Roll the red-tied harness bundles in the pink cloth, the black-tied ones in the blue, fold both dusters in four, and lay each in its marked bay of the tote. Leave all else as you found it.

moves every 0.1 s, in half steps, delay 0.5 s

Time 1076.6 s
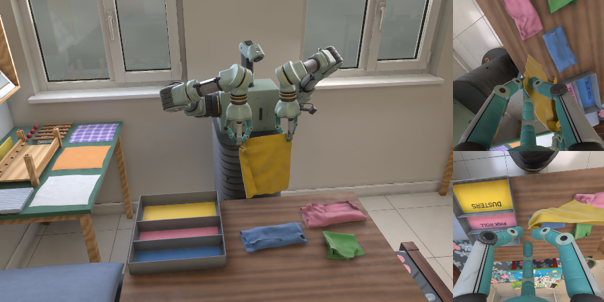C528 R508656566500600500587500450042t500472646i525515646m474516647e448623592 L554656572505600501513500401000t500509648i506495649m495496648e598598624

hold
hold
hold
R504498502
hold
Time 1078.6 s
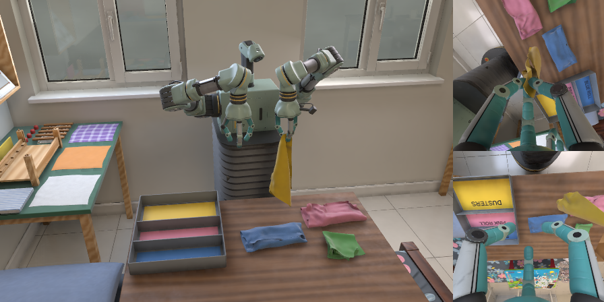C528 R507655566500600500591500458050t500467646i529517646m472517647e446621593 L553655572504600501513500401000t500509648i506495649m495496648e598599624

R488508503491454482500 L492486503
R488512503492454479500 L492486503
R489516502492454479500 L494486502
R491520504492454479500 L494486502
R491522504492454479500 L497486502
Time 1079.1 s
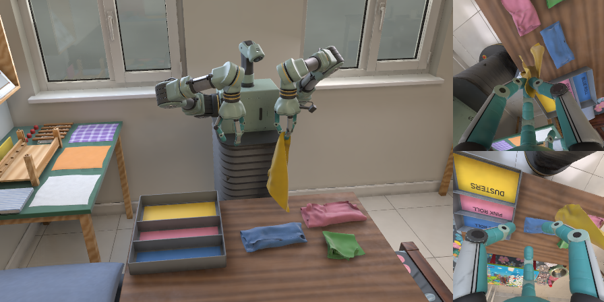C528 R502654565503600499599497488050t500467646i529517646m472517647e441621595 L552653571500600500513500401000t500509648i506495649m495496648e598598624

R492526505492454479500 L497486502
R493526504492456479500 L497486502
R493528504493456481500 L495488503
R495528503493456481500 L495488503
R495530503493454481500 L495490503
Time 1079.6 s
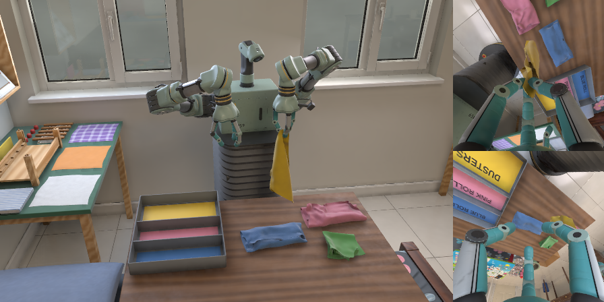C528 R500657565519598497596483523050t500467646i529517646m472517647e432629595 L550650571500600500513500401000t500509648i506495649m495496648e596597625

R496530505492454479500 L497488502
R496530505492454479500 L497490502
R498528504490456478500 L497490502
R498528504487460475500 L497490502
R499526506483464473500
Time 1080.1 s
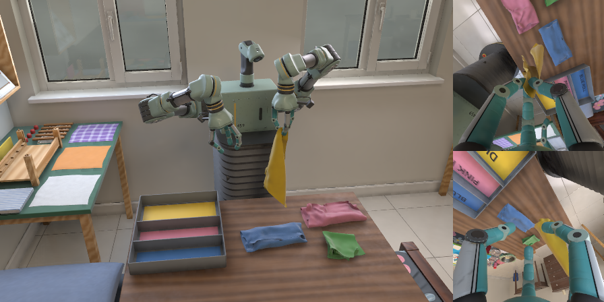C528 R499663566532595499582473551050t500467646i529517646m472517647e424638596 L549648571500600500513500401000t500509648i506495649m495496648e594597625

R497528507478470469500 L497492502
R498526508475472468500 L497492502
R497528507474474467500 L497492502
R499528506474474467500 L498492504
R499530506476474466500 L499494503
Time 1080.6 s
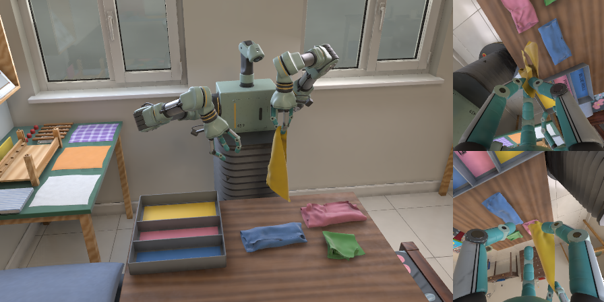C528 R498668566544590504561467572050t500467646i529517646m472517647e418648597 L548647571500600500513500401000t500509648i506495649m495496648e593596625

R500530507476472466500 L499494503
R499530506475472464500 L498494501
R499530506475474464500 L497494502
R499530506475474464500 L498494504
R499532506476474466500 L499494503
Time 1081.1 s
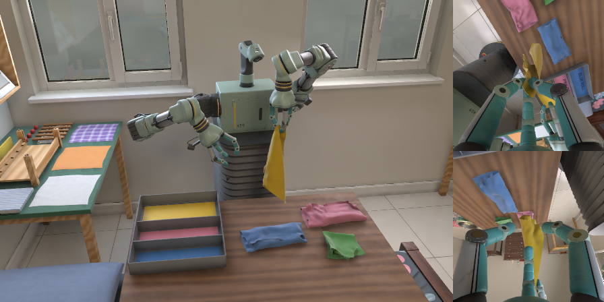C528 R498674567564577500537470588050t500467646i529517646m472517647e409660603 L547646571500600500513500401000t500509648i506495649m495496648e592596625

R499532506474474467500 L499494503
R499532506474474467500 L499494503
R499534506474474467500
R499532506476474466500 L499496503
R499528506479478471500 L499496503
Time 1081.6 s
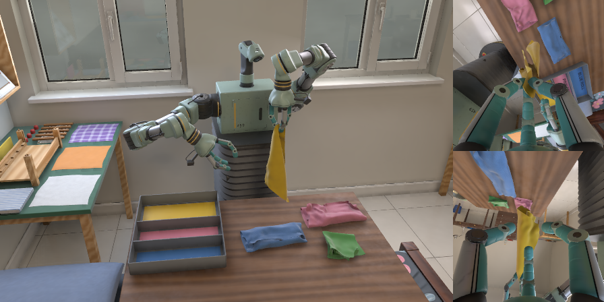C528 R498680567579562502515478596050t500467646i529517646m472517647e403673609 L546645571501600500513500401000t500509648i506495649m495496648e591596625

R500522504482482476500
hold
hold
R502500503
hold
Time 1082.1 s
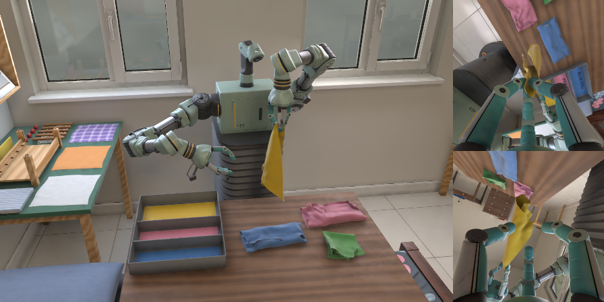C528 R498687568591542509493495600050t500467646i529517646m472517647e401684614 L546645571500600500513500401000t500509648i506495649m495496648e590596625

R502498503
hold
hold
hold
R504496502 L505500504
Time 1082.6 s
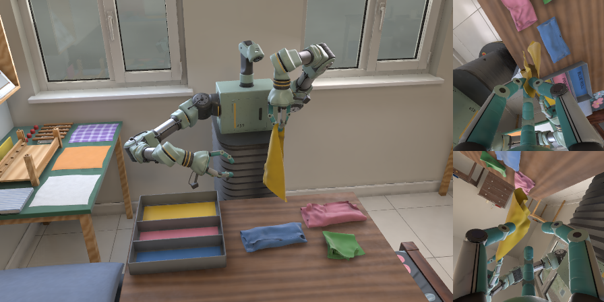C528 R498688569593536511488500599050t500467646i529517646m472517647e402687615 L546644571500600500513500401000t500509648i506495649m495496648e590596625

hold
hold
hold
R502498503
hold
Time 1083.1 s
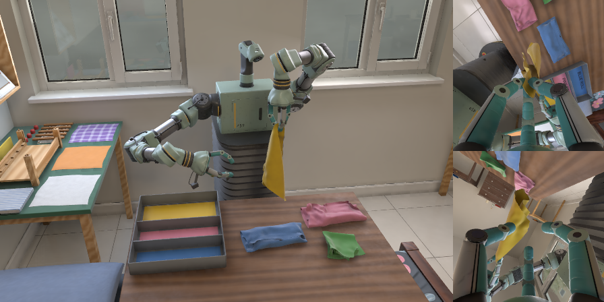C528 R498688569593536511488500599050t500467646i529517646m472517647e402687615 L546644571500600500513500401000t500509648i506495649m495496648e590596625

hold
hold
hold
hold
hold
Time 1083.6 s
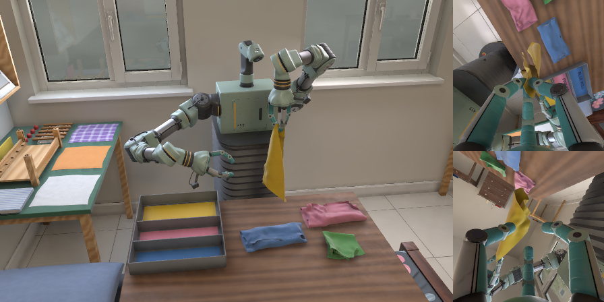C528 R498688569593536511488500599050t500467646i529517646m472517647e402687615 L546645571500600500513500401000t500509648i506495649m495496648e590596625

hold
hold
hold
hold
hold
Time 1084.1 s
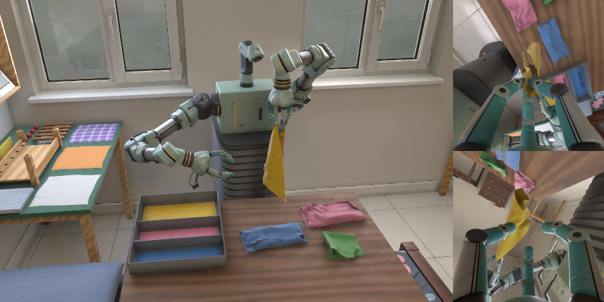C528 R498688569593536511488500599050t500467646i529517646m472517647e402687615 L546645571500600500513500401000t500509648i506495649m495496648e590596625

hold
hold
hold
hold
hold
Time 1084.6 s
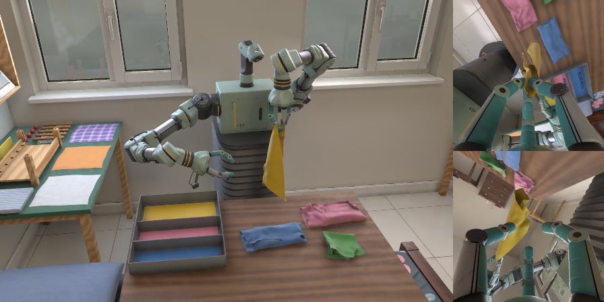C528 R498688569593536511488500599050t500467646i529517646m472517647e402687615 L546645571500600500513500401000t500509648i506495649m495496648e591596625

hold
hold
hold
hold
hold
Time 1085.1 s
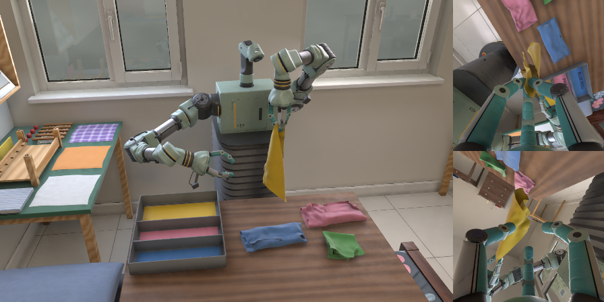C528 R498688569593536511488500599050t500467646i529517646m472517647e402687615 L546645571500600500513500401000t500509648i506495649m495496648e591596625

hold
hold
hold
hold
hold
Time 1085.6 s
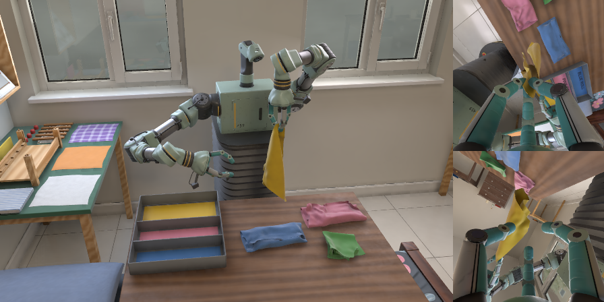C528 R498688569593536511488500599050t500467646i529517646m472517647e402687615 L546645571500600500513500401000t500509648i506495649m495496648e590596625

hold
hold
hold
hold
hold
hold
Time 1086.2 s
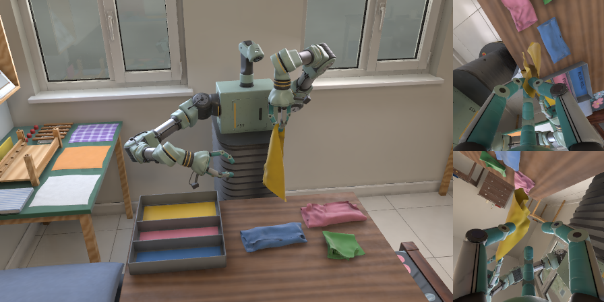C528 R498688569593536511488500599050t500467646i529517646m472517647e402687615 L546645571500600500513500401000t500509648i506495649m495496648e590596625

hold
hold
hold
hold
hold
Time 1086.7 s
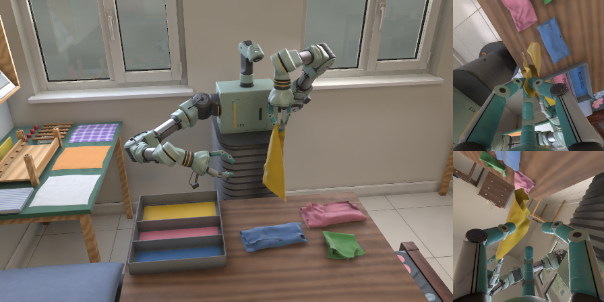C528 R498688569593536511488500599050t500467646i529517646m472517647e402687615 L546645571500600500513500401000t500509648i506495649m495496648e590596625

hold
hold
hold
hold
hold
hold
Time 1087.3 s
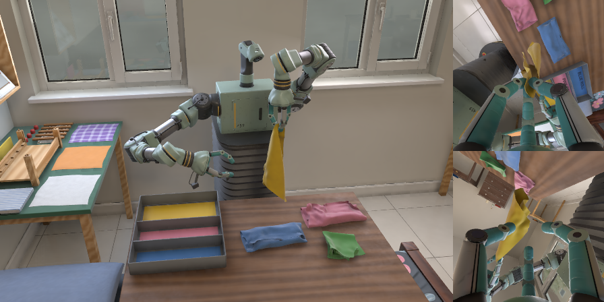C528 R498688569593536511488500599050t500467646i529517646m472517647e402687615 L546645571500600500513500401000t500509648i506495649m495496648e590596625

hold
hold
hold
hold
hold
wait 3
